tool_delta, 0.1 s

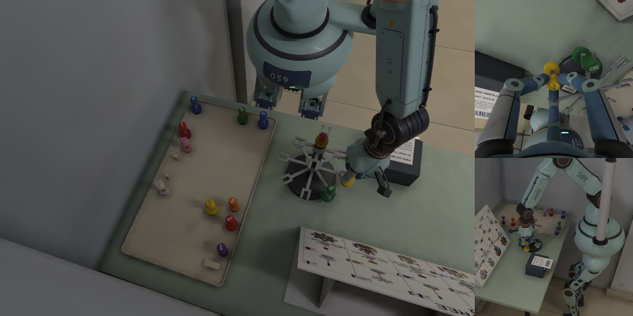R 239 797 352, -10 99 5, -94 -11 33, 18, tips 0 -17 146, 14 8 147, -15 9 146. Base. Camera 1677, -6 89 45, 100 7 0

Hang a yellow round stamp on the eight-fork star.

R500511501500500500485t500507497i492495496m508496496 B500500500
